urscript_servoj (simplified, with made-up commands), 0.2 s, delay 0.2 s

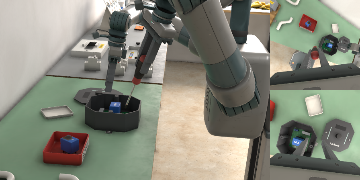R joints 104 46 -89 128 -83 89 73, 497 -187 948, 14 4 -99, 16 -99 -2, 61. L joints 153 37 -102 138 -54 67 127, 352 98 1124, 31 -15 -94, 49 -82 29, 28. Torso joints 589. Base. Camera 277 1380 1512, 7 -94 -34, -99 -9 5
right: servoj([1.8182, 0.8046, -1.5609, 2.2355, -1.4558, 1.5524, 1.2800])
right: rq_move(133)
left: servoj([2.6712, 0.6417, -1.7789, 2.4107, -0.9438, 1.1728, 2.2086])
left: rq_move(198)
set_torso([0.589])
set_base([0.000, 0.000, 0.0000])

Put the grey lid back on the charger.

right: servoj([1.7634, 1.0688, -1.5558, 2.2148, -1.6040, 1.4575, 0.8302])
right: rq_move(141)
left: servoj([2.6716, 0.6413, -1.7790, 2.4098, -0.9439, 1.1738, 2.2083])
left: rq_move(255)
